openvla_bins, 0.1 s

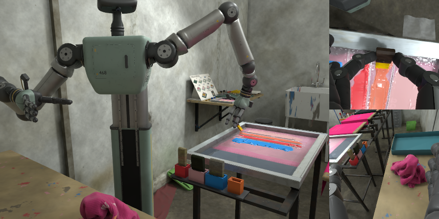R -392 -9 913, 89 24 -38, -44 26 -86, 126, tips 0 -75 145, 23 74 147, 0 74 147, -23 74 147. L 393 62 1444, -21 91 35, 57 -18 80, 22, tips 0 21 144, 23 -77 145, 0 -18 146, -23 -77 145. Base. Camera 1327, -2 -98 -20

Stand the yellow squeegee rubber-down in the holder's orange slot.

128 128 128 128 128 128 255 128 128 128 128 128 128 128 128 128 128 128 128 128 130 128 128 128 128 13 128 128 128 128 128 128 128 128 128 128 128 128 128 128 128
